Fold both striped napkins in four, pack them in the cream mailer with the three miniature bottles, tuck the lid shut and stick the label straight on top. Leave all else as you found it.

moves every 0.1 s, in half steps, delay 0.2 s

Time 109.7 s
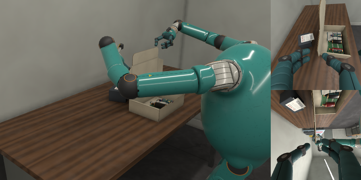C522 R538593654444541428580501440027t500477645i512522646m488522646e636589665 L485610584525571566586514452031t500525646i512477646m488477646e497592479

R474518466t500502500i500499500m500498500
R482512478t500504499i500497499m500496499
R493506490t500501502i500498501m500498501
hold
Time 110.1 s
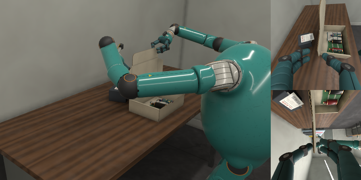C522 R532597645445541427580501440018t500482644i512518645m488518646e634591665 L485610584525571566586514452031t500525646i512477646m488477646e497592479

Rt500502501i500498501m500498501
Rt500504501i500497501m500496501
Rt500504500i500496500m500496500
Rt500505500i500495500m500495500
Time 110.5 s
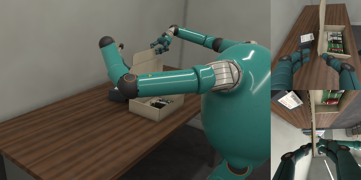C522 R532598644444541427580501440013t500485645i512516646m488515646e634591665 L485610584525571566586514452031t500525646i512477646m488477646e497592479

Rt500505500i500495500m500495500
Rt500505500i500495500m500495500
Rt500505500i500495500m500495500
R500502500501500501500t500500499i500495500m500499500
